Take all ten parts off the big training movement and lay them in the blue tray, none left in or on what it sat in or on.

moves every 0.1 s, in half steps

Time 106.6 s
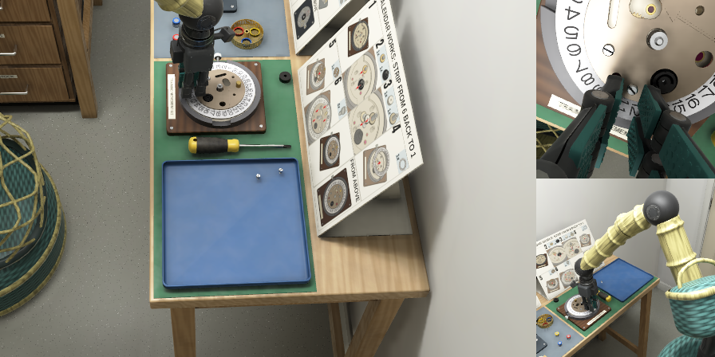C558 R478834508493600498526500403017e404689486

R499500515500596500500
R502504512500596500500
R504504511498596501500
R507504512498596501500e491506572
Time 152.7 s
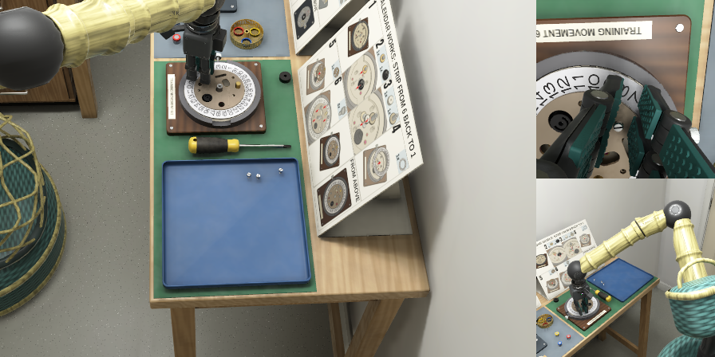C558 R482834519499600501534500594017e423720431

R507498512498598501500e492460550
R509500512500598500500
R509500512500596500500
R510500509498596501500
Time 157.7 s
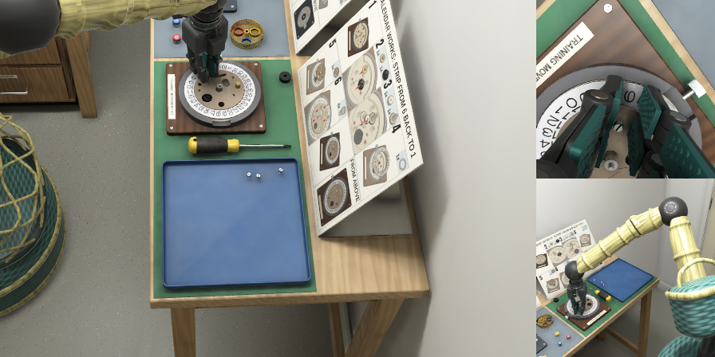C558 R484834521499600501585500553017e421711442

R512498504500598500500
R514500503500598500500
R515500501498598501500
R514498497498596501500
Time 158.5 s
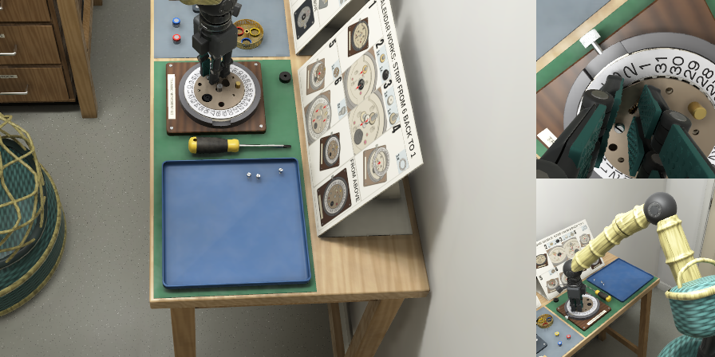C558 R490835520501600501566500425017e413696473

R504500488498590501483
R503500492499552498500
R499500498500508500500
R497500508500456500500
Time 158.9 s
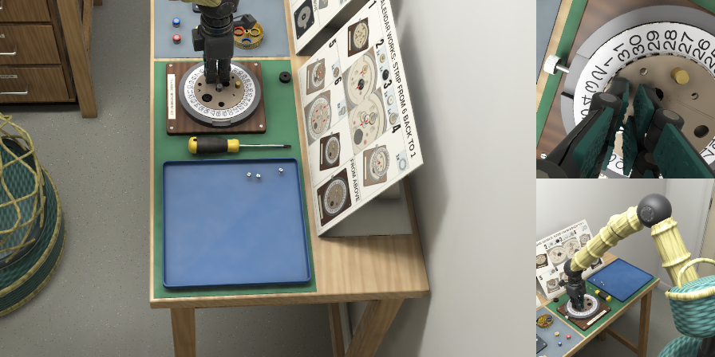C558 R491835518502600501522500402008e411694483

R492500514500416500500
R491500514500400500500
R488500513503394501500
R485500510503394501500
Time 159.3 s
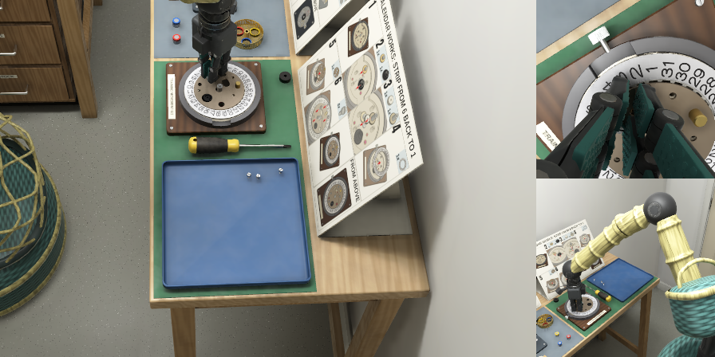C558 R489835521501600500580499440008e415698469

R484500508503394503500e524540405
R482500505503394503500e525546403
R483500500503394503500e521548410
R484500498503394501500e520550417
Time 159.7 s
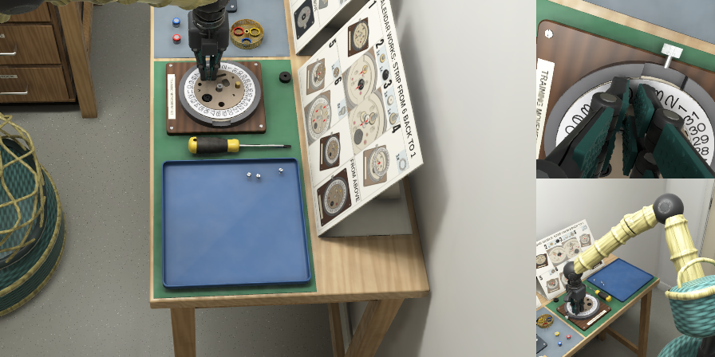C558 R485835521500600501598500518008e419706451

R485500495503396501500e517552421
R486500492503396503500e517552427
R489500489501396502500e515552432
R491500488501396502500
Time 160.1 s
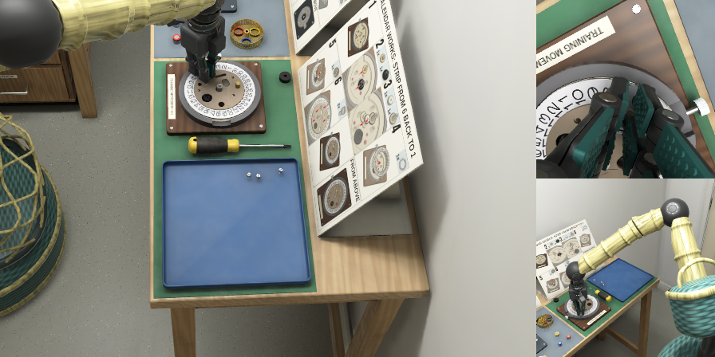C558 R482835519499600501555500583008e423717435

R495500487501394502500
R499500485501394502500
R501500487503400501500
R503500490502428499500e507536467
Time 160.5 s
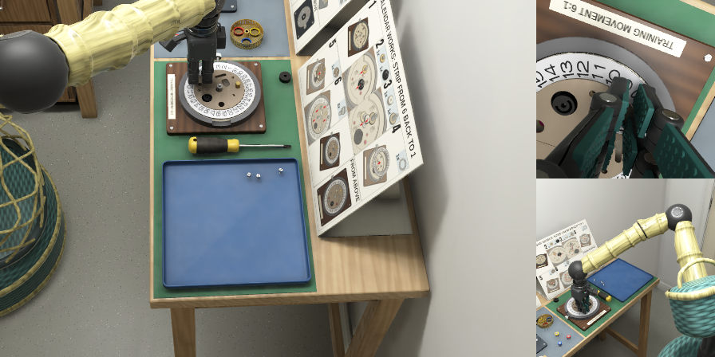C558 R482835516498600500479500598008e425727424

R502500495500458500510e505522481
R502498499500480500506
R499498503500500500500
R497496508500538500500
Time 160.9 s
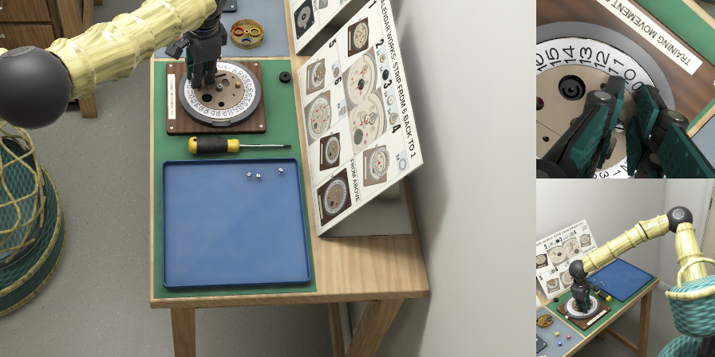C558 R482834515499600500461500592014e425730422

R497496514500576500503
R499498515498592501500e493462537
R501498515498596501500e492460541
R503500514499598498500e490458547
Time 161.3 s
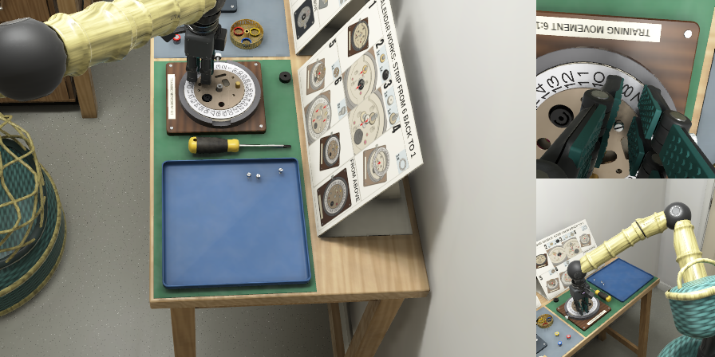C558 R482834518498600501525500597017e424722430

R506498515499598498500
R507498512498596501500
R511498511498596501500
R512500508500598500500e488458558
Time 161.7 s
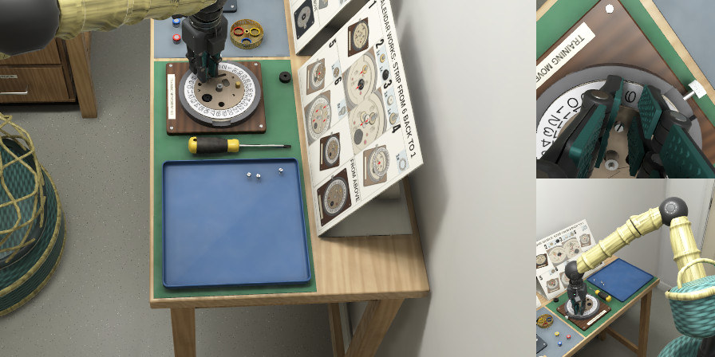C558 R484834521499600501584500554017e421712442

R515498505499598498500e486460559
R513498501499596498500
R513500501500596500500
R515500499498598501500
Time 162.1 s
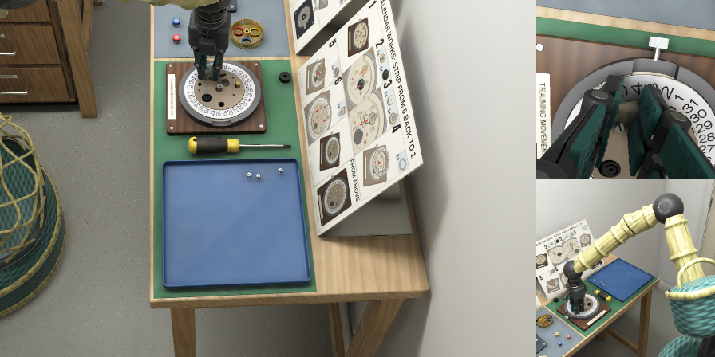C558 R487834521500600502600500491017e418703456

R513500495498598501500
R512502491500596500500
R511502489499596498500
R508502488497598499500e482478576
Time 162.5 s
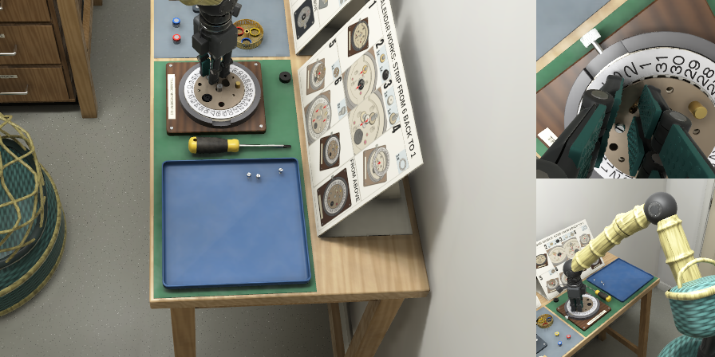C558 R490835519501600501559500419017e414696473

R505500490498590501483e483484567
R502500493500554500500
hold
hold
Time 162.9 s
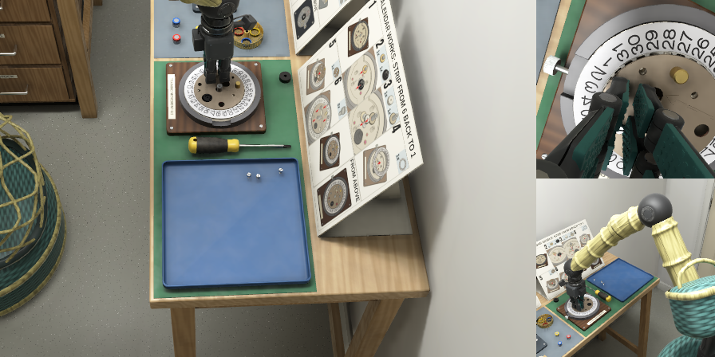C558 R491835518502600501519500402008e411694482

R497500508500454500500
R492500514500410500500
R491500514500396500500
R488500513503396501500
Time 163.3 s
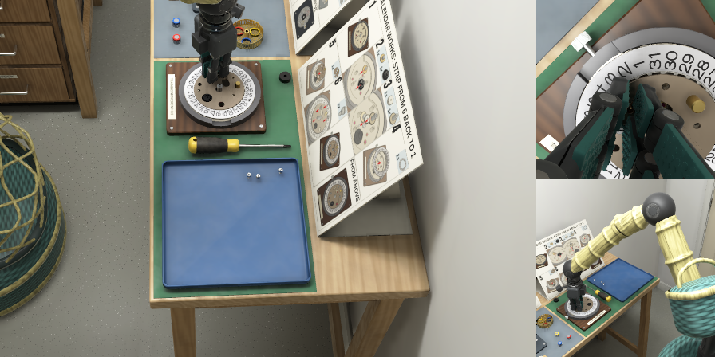C558 R490835520502600500559499419008e414697472

R485500510503394503500
R484500508503394503500e524542405
R484500504503396501500e522546408
R483500500503396501500
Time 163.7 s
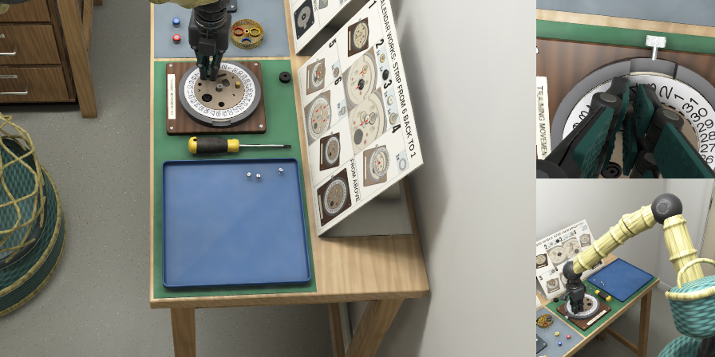C558 R486835521501600500600499497008e418705454

R484500498503394503500
R485500495503394503500
R486500492503396501500
R489500489503396501500e515552432
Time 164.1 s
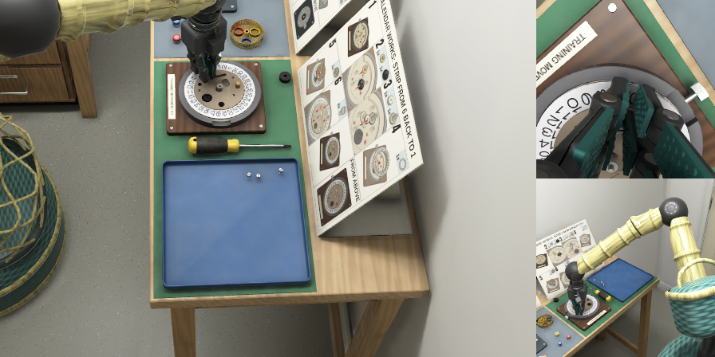C558 R483835520500600501571500570008e422715438

R491500488501394502500e514554437
R495500487501394502500e513552444
R499500485501396502500e511550451
R501500487502400499500e509544456
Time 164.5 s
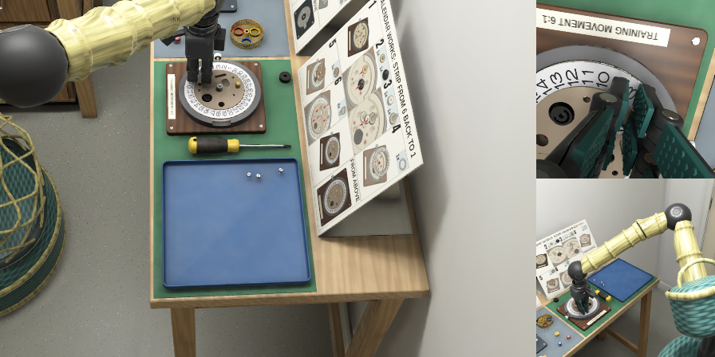C558 R482835517499600500498500600008e425726426

R501500491502426499500e506532470
R502500495500458500500e503518486
R500498500498480501500
R501494502
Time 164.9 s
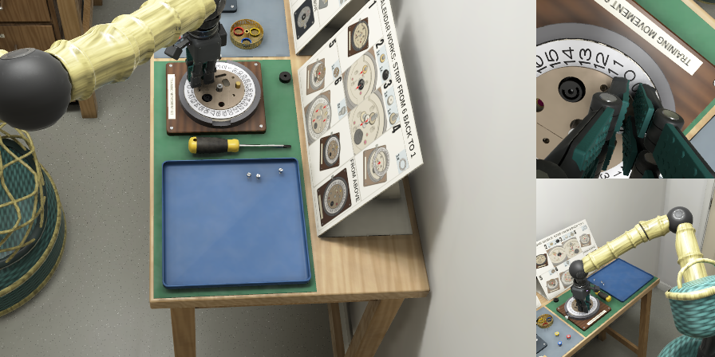C558 R482835515499600500461500592008e425730421

R501494502500500500500
R499494503
R498496501
hold
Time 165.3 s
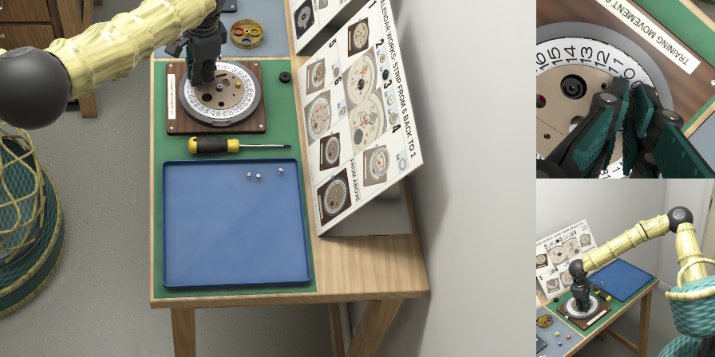C558 R482833515499600499460500592008e425730421

hold
hold
hold
R500486500
R501470497500502500500
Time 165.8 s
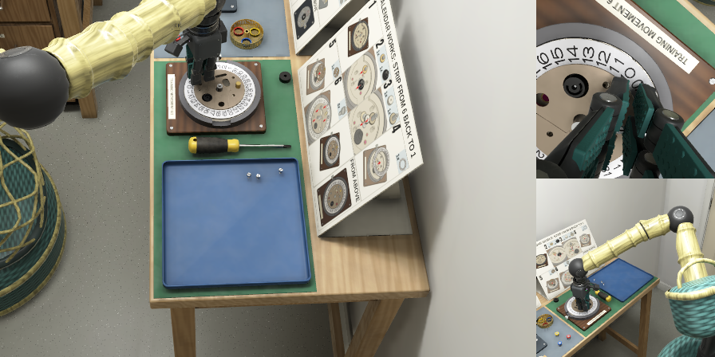C558 R482831515499600499460500592008e425730421

R505460479500508500500
R512458453500516500500
R520468419500524500500e461508444
R526478396500526500500e459518432
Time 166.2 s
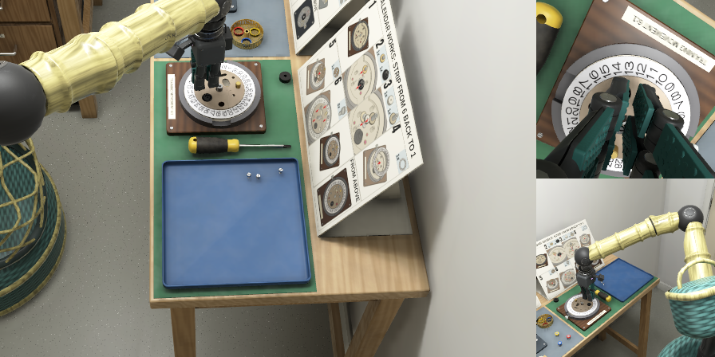C558 R486824502499600500474499596008e418729413

R528490384498528501500e456522431
R529498386498530501500e459524439
R527510387498530501500e463530443
R527518387497530499500e467532448
